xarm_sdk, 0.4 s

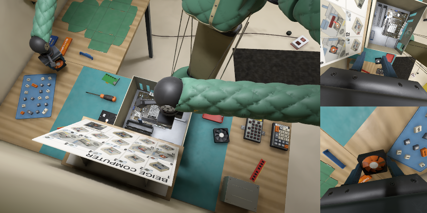R 736 -619 96, -5 -9 -99, 99 -16 -4, 69. L 715 184 462, 0 0 -100, -94 -34 0, 46. Base. Camera 901 297 1138, -28 -23 -93, -60 80 -1
right.set_servo_cartesian([735.8, -618.6, 96.1, -177.9, 5.6, 81.1])
right.set_gripper_position(532)
left.set_servo_cartesian([714.5, 184.4, 461.5, 179.7, 0.0, -70.0])
left.set_gripper_position(357)
base.move(0.0, 0.0, 0.0)

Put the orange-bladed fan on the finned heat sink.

right.set_servo_cartesian([713.7, -506.7, 122.9, -179.1, 3.2, 105.5])
right.set_gripper_position(456)
left.set_servo_cartesian([714.0, 184.8, 461.9, 179.8, 0.0, -70.0])
base.move(-0.1, 0.0, 0.0)
